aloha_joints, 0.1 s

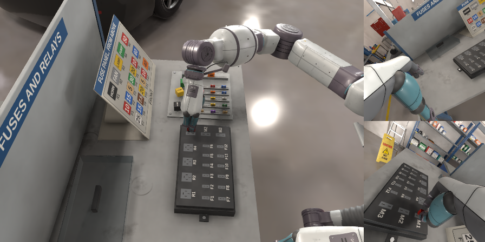R joints 114 61 -65 102 113 -72 -39, 717 -241 83, 2 8 -100, 22 97 9, 0, tips 21 46 153, 24 70 155, 9 55 79. L joints 151 70 -67 136 -84 101 -114, 501 247 288, 0 0 -100, -100 0 0, 119, tips 22 14 152, 30 -130 154, 6 -130 154. Torso joints 279. Camera 740 411 905, 1 -63 -77, -100 -4 1
[2.641, 1.218, -1.172, 2.373, -1.473, 1.764, -1.991, 1.00, 0.022, 0.014, 0.152, 0.030, -0.130, 0.154, 0.006, -0.130, 0.154, 1.995, 1.073, -1.135, 1.782, 1.974, -1.256, -0.685, 0.00, 0.021, 0.046, 0.153, 0.024, 0.070, 0.155, 0.009, 0.055, 0.079, 0.279]

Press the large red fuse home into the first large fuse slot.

[2.641, 1.217, -1.171, 2.373, -1.473, 1.764, -1.991, 1.00, 0.022, 0.014, 0.152, 0.030, -0.130, 0.154, 0.006, -0.130, 0.154, 1.986, 1.076, -1.135, 1.785, 1.971, -1.249, -0.690, 0.00, 0.022, 0.059, 0.148, 0.027, 0.056, 0.149, 0.009, 0.055, 0.079, 0.279]
